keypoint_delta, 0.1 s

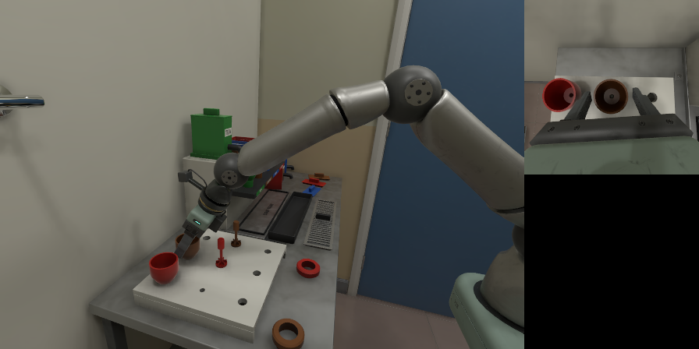R -168 356 534, -49 87 10, 20 0 98, 76. Base. Camera 437, 1 31 95, 100 -3 0

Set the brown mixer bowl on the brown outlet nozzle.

R499502500500500499500500499 B500500500
